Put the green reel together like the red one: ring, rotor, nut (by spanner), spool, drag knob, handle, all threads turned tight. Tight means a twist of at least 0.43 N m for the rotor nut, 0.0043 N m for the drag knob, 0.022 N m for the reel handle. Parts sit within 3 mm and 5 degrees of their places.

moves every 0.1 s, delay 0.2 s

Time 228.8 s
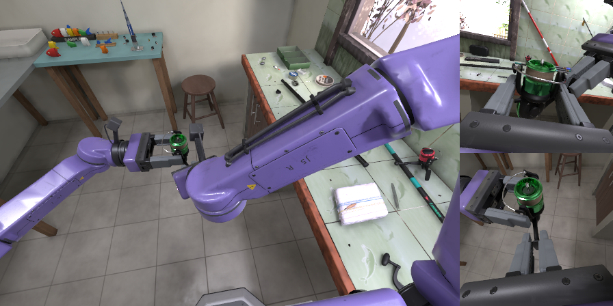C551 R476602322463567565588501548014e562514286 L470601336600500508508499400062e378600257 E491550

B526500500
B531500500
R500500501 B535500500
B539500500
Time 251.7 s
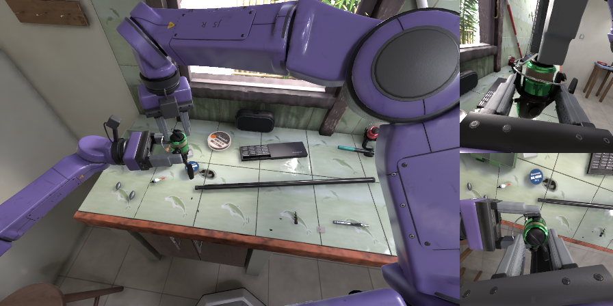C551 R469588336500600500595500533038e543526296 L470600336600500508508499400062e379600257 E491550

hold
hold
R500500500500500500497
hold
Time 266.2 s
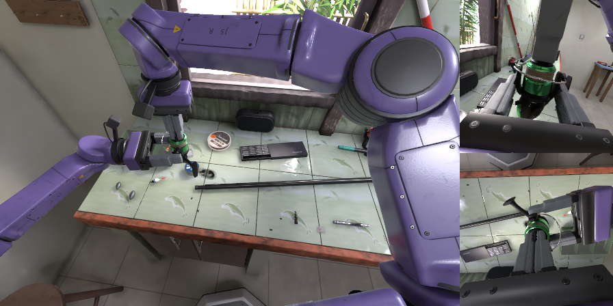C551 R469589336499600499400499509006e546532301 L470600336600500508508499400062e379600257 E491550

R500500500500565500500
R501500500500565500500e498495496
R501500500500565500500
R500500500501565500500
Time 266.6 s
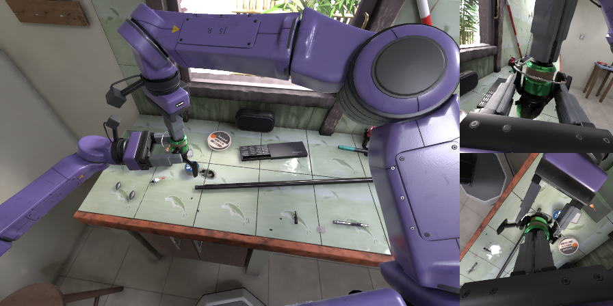C551 R469589336500600500438500579006e545531300 L470600336600499508508499400062e379600257 E491550

R500500499501565500500
R500500499500565500500
R501500500500565500500
R500500500500565500500e496494494
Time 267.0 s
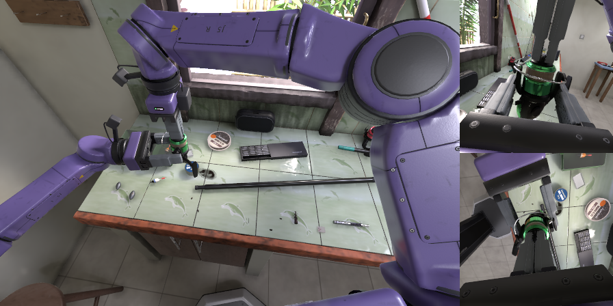C551 R469589336500600500516500599006e544529299 L470600336600500508508499400062e379599257 E491550

R500500500501565500500
R500500500501565500500
R500500499500565500500
R501500500500565500500
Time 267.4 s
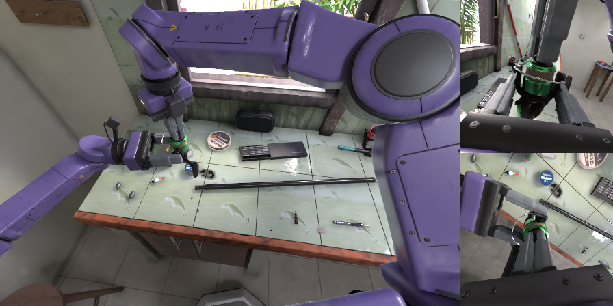C551 R469589336500600500583500556006e543528297 L470600336600500508508499400062e379600256 E491550

R501500500500565500500e495494492
R501500500500565499500
R500500499500565499500
R500500499501565499500
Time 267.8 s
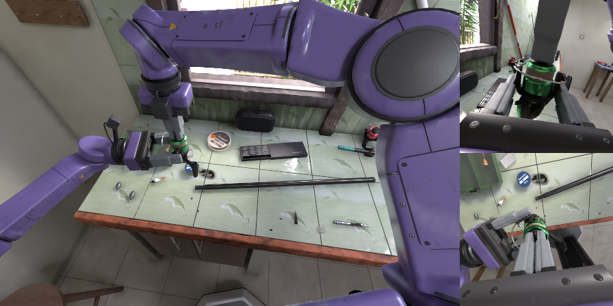C551 R469589336499600500597501477006e543526295 L471600336600500508508499400062e379600256 E491550

R500500500501565500500
R500500500500565500500e493493490
R500500500500565500500
R500500500500565500500
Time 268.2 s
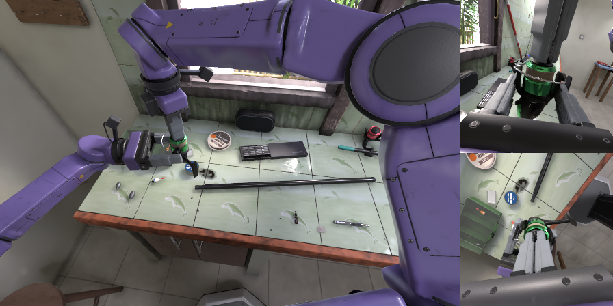C551 R469589336500600501549501413006e541524292 L471600336600499508508499400062e379599257 E491550

R500500499500565500500
R500500500500561500500
R501500500500542500500
R501500500500521500532
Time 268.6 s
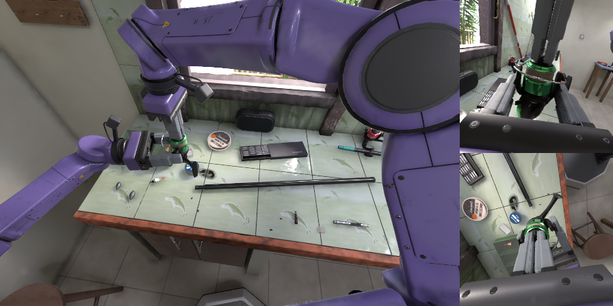C551 R469589336500600500470500405006e538522289 L470600336600500508508499400062e379599257 E491550

hold
R500500500
hold
R500500500501496500500
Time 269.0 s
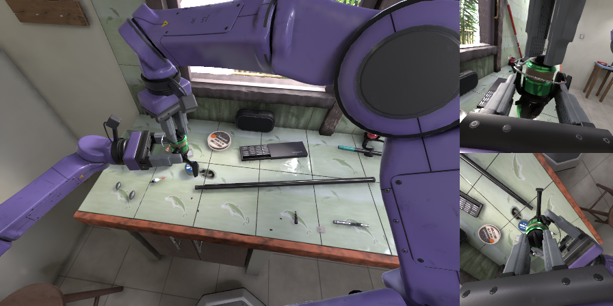C551 R469589336500600500436500423038e537521287 L470600336600500508508499400062e379599257 E491550

R500500500501477500500
R500500500500455500500e505502505
R500500499500440500500
R501500500500436500500
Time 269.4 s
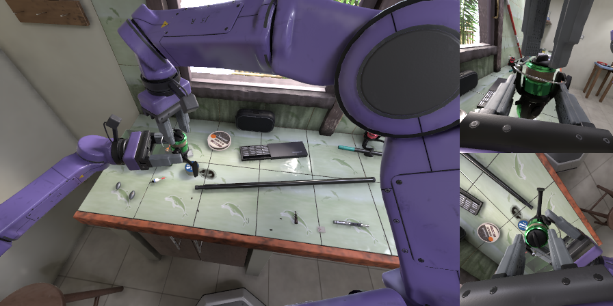C551 R469589336500600501443501418038e537521288 L471600336600500508508499400062e379599257 E491550

R501500499500435500500
R500499500500435500500
R500500500500435500500
R500499500500435500500
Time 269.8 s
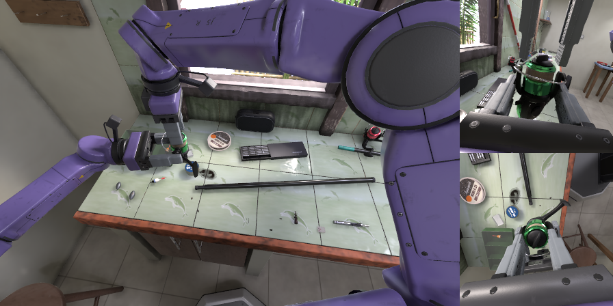C551 R469589336500600500517500402038e540523291 L470600336600500508508499400062e379600257 E491550

R500500500500435500500e503505505
R500499499500435500500
R500500499501435500500
R500500500501435500500
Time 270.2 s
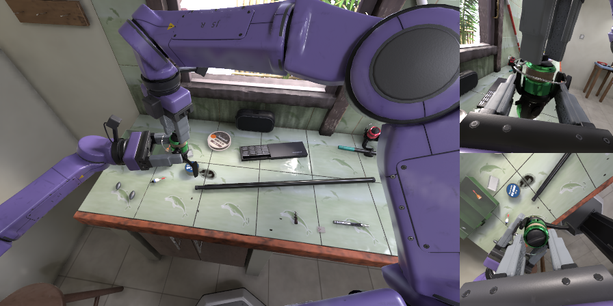C551 R469589336500600500584500446038e542525294 L470600336600500508508499400062e379599256 E491550

R501500500500435500500
R501500500500435500500
R500500500500435500500
R500500499500435500500
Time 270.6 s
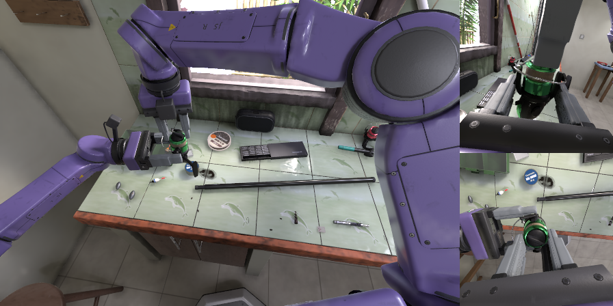C551 R469589336500600500597500525038e543527297 L470600336600500508508499400062e379599257 E491550

R500500499500435500500e501502502
R500499500500435500500
R500500500500435500500
R500500500500435500500
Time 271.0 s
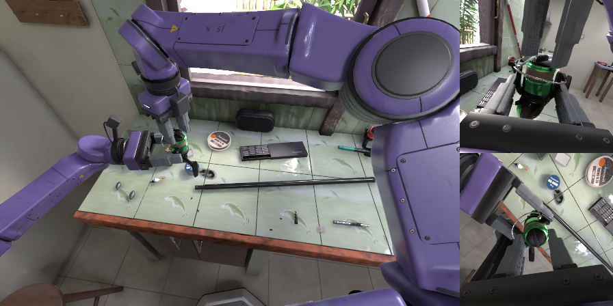C551 R469589336500600500548500588038e544529298 L470600336600500508508499400062e379599256 E491550

R500500500500435500500
R501500500500435500500
R500499499500435500500
R500500499500435500500
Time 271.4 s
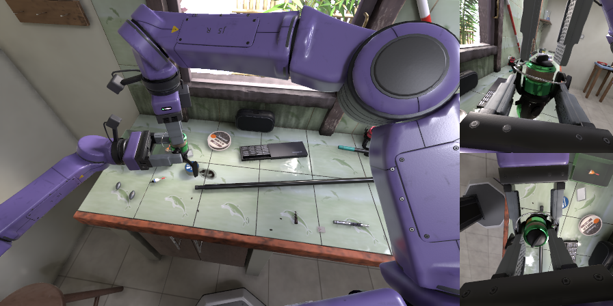C551 R469589336500600500468500595038e545530300 L470600336600500508508499400062e379599256 E491550

R500500499500435500500
R500500500500435500500e501501501
R501500500500435500500
R501500500500439500500
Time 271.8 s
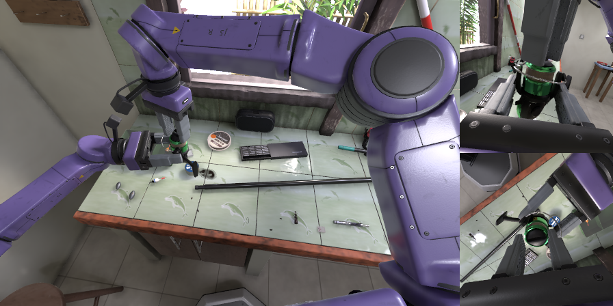C551 R469589336500600500409500541038e546532301 L470600336600500508508499400062e379599257 E491550

R500500499500458500500
hold
R500499500
hold
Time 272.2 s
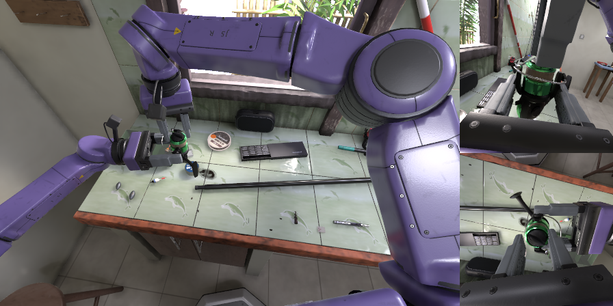C551 R469589336500600500405500469038e546533302 L470600336600500508508499400062e379599257 E491550

R500499500500500500500
hold
R500500500500500500468
hold
hold
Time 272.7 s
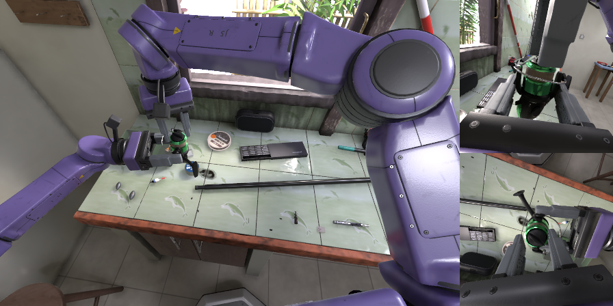C551 R469589336500600500406500465038e546533302 L470600336600500508508499400062e379600257 E491550

hold
hold
hold
R501500499501521500500
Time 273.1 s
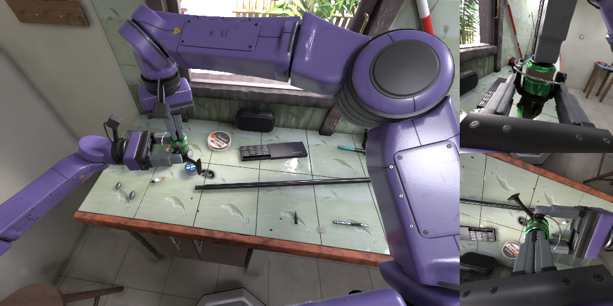C551 R469589336500600500406500465006e546533302 L470600336600500508508499400062e379599257 E491550

R501500499501543500500
R501500500500559500500
R500500500500561500500e497496496
R500500500500562500500
